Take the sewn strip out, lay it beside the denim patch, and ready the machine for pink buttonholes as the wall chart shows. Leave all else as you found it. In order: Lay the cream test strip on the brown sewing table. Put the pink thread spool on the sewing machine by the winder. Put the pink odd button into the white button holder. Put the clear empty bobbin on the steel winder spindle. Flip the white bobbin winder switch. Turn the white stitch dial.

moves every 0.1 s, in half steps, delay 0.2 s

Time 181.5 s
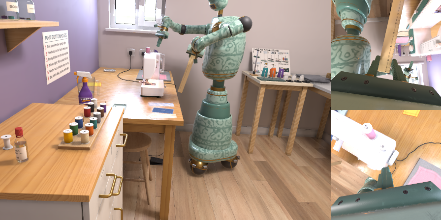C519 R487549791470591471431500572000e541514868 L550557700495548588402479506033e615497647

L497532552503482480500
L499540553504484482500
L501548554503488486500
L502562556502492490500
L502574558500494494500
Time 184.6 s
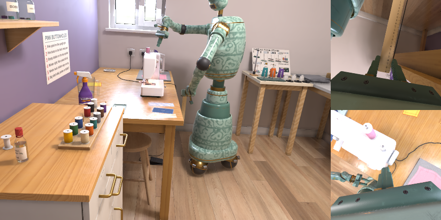C519 R487549791470591471431501572000e540515868 L551646767490545589401500488033e566565676

Re494508500 L503518499e501520498
Re494508500 L500520500e501522496
R500496500e493508502 L500522500e501524496
Re491510501 L500526500e501528496
Re491512501 L501528498e501530496
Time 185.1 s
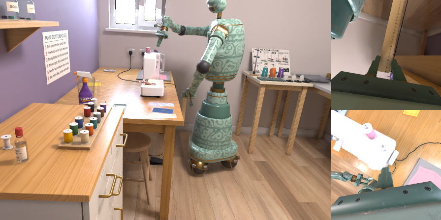C519 R487549791470591471431500572000e539517868 L550651767490545589401500488033e567570675

Re491512501 L500530500e500532496
Re489512500 L500532500e499534497
Re489514500 L502534501e499538497
Re489514500 L502536501e500540496
R503498499e487516500 L502538501e500542496
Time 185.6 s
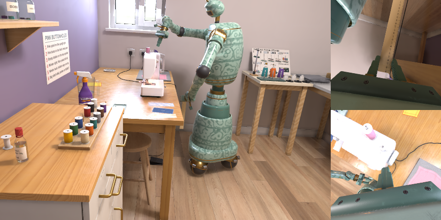C519 R487549791470591471431500572000e536521868 L550659767490545589401500488033e567579675

Re487516500 L500540500e500542496
Re487516500 L500542500e499544497
Re488516498 L500544500499500497500e499544497
R500498500e488516498 L500544500e499546497
Re488516498 L503546499e499546497
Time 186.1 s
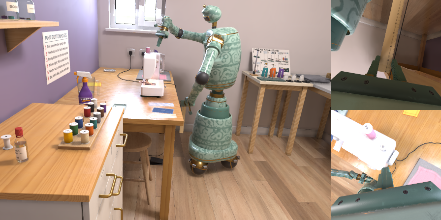C519 R487549791470591471431500572000e533525868 L551670767490545589401500488033e566590674

Re488516498 L501546498e498546499
Re488514498 L500546500e497546501
Re488514498 L500544500e498546499
Re488514498 L502544501e499546497
Re489516496 L500544500e499546497
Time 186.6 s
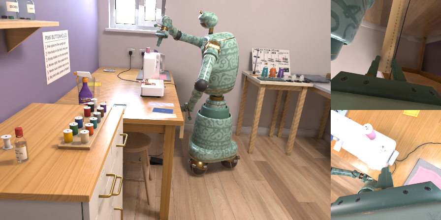C519 R487549791470591471431500572000e530529868 L551682767490546588401501489033e566603674

Re489516496 L500542500e499544497
Re489514496 L500540500e497544497
Re489514496 L502540501e497544497
Re489516494 L500542500e497544497
Re489516494 L500542500e497544497
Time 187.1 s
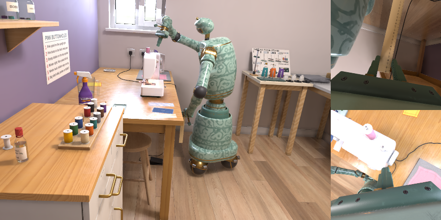C519 R487549791470591471431500572000e527533867 L551694767490546588401501489033e565615673

Re489514494 L502544501e496546499
Re491514495 L502544501e498546499
Re492514493 L500542500e499544497
Re492514493 L501540498500498500500e497544497
Re492514493 L500540500e497544497
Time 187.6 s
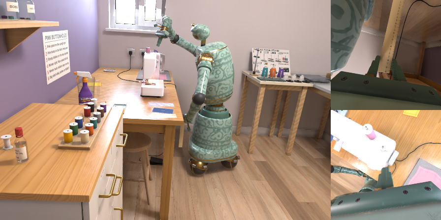C519 R487549791470591471431500572000e524537865 L551705767490546588401501489033e564626673

Re493516491 L500540500e497544497
Re493516491 L500538500e497542497
Re495514492 L500536500e498540495
Re495514492 L500534500e498538495
Re496512492 L500532500e499536497
